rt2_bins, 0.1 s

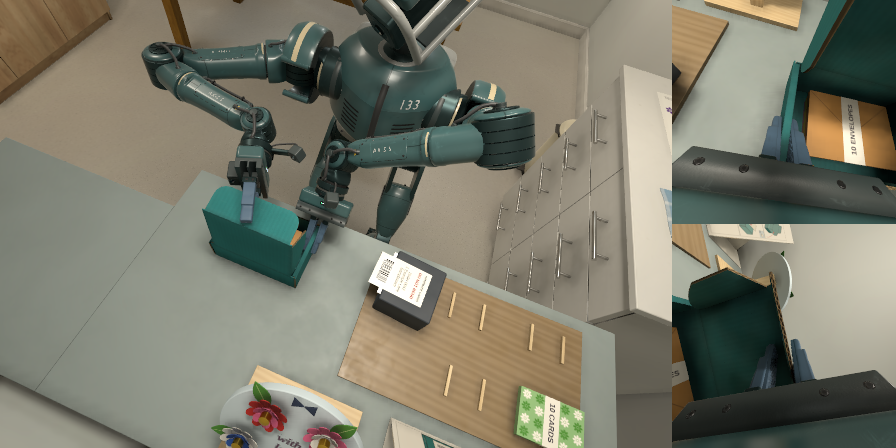R 502 -127 193, 93 37 -6, 7 0 100, 21. L 438 -26 42, 71 0 -70, 0 -100 0, 9. Base. Camera 741 75 741, -47 -9 -88, -37 93 10

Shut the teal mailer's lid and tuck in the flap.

0 129 128 128 127 127 127 208 128 128 128 128 128 128 255 128 128 128
